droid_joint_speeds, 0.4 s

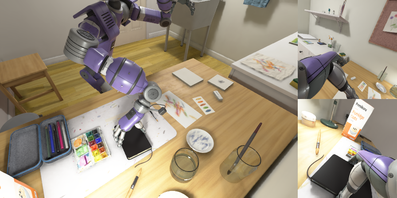R joints -35 113 33 84 77 -90 152, 406 -575 18, 4 -13 -99, -68 -73 7, 96, tips 16 -16 121, 21 101 126, 4 94 125, -12 96 122. L joints 94 36 -23 133 59 -94 96, 470 55 357, 23 -76 -60, -97 -20 -11, 96, tips 15 12 123, 21 -106 124, 4 -106 125, -13 -107 122. Torso joints 401. Camera 568 -863 567, -21 68 -70, 95 30 1

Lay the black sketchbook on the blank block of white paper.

[0.03, -0.01, 0.00, 0.02, 0.00, -0.03, -0.01, 0.14, -0.003, -0.003, 0.000, 0.000, 0.000, 0.000, 0.000, -0.002, 0.000, 0.000, 0.000, 0.000, 0.00, 0.00, 0.00, 0.00, 0.00, 0.00, 0.00, 0.00, 0.000, 0.000, 0.000, 0.000, 0.000, 0.000, 0.000, 0.000, 0.000, 0.000, 0.000, 0.000, 0.000]
